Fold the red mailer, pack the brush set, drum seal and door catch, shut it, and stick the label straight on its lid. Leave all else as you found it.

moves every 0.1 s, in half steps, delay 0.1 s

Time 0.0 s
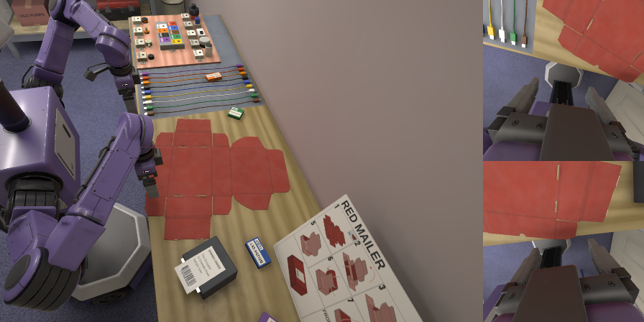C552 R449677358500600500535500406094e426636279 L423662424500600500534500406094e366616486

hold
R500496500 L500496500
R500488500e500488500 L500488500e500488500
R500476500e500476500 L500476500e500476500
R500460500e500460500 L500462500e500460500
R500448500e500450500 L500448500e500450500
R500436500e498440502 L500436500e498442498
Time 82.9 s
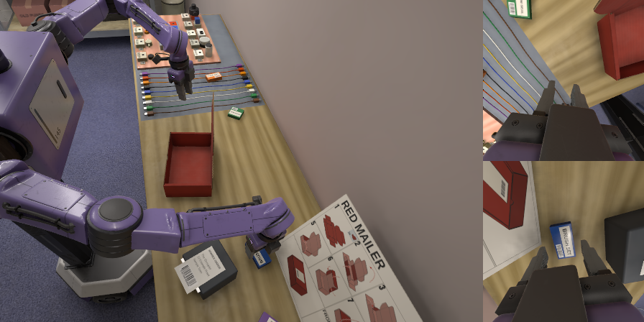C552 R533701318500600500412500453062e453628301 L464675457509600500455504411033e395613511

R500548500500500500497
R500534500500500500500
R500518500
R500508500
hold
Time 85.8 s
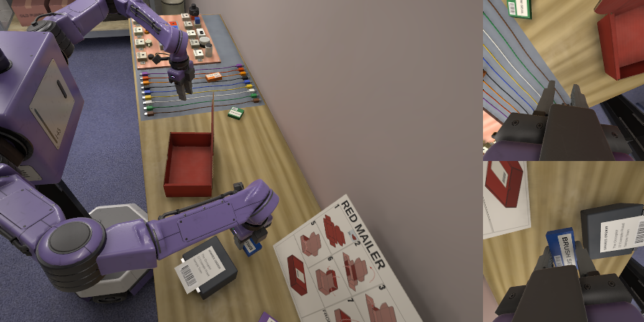C552 R516683318501600500419500441044e440616276 L464675457509600500455504411033e395613511

R347500500500468502500
R347502502499468504500
R351500505499468504500
R359500515501468504500
R390500543502468502500e464512477
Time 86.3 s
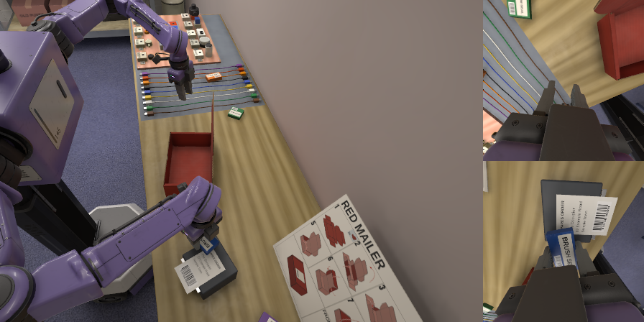C552 R485682318501600499434500425044e422616261 L464675457509600500455504411033e395613511

R425498578500468502500e509502506
R461498613500468502500e558490539
R485496636500468502500e586482563
R495496648502468502500
R499494650502468500500
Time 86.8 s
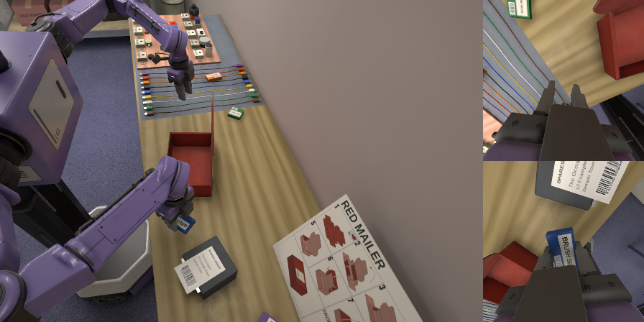C552 R473682336500600499453499412044e432615268 L464675457509600501455504411033e395612511

R499494650502468500500e592482607
R499494650502468498500e583488611
R500494653502468500500e576496618
R500494653502468500500e567496624
R502494653502468500500e557498631
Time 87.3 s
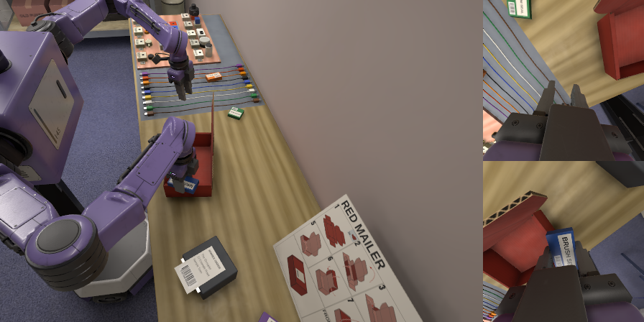C552 R473681367499600499473499404044e449612291 L464675457509600501455504411033e395613511

R501494651502468498500e546500635
R501494651502468498500e536506637
R501496649502468498500e526514637
R500504640502470500500e516520635
R501520626502472500500e506528619
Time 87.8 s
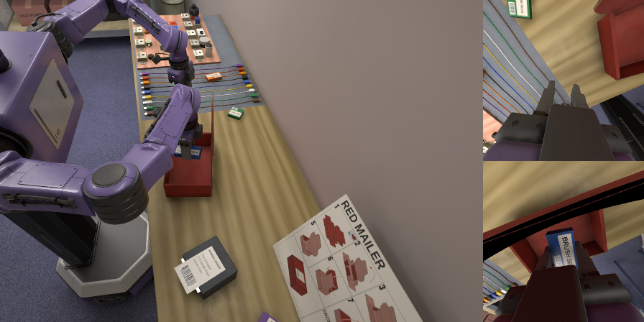C552 R474680397500600499496499400044e456613319 L464675457509600501455504411033e395613511

R500558589e502546588
R500596553e500558555
R500626522502496498500e498570530
R503636507e496574520
R502612498e496562509
